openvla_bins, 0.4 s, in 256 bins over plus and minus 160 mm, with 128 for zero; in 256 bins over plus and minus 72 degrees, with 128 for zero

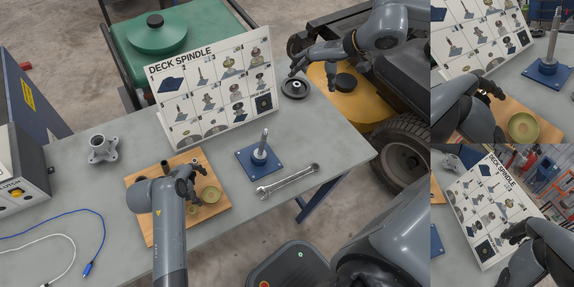R 275 -182 783, 1 52 85, -83 -47 29, 96, tips 17 -13 122, 29 106 123, 6 107 125, -18 107 121. L -47 129 815, 47 51 72, -3 82 -57, 53, tips 17 1 124, 28 -93 125, 6 -44 74, -13 -40 67. Base. Camera 822, -1 -52 -85

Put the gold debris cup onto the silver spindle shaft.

128 128 128 128 128 128 255 128 128 128 128 128 128 128 128 128 128 128 128 149 142 142 127 128 129 139 128 128 128 128 128 128 128 128 128 128 128 128 128 128 128
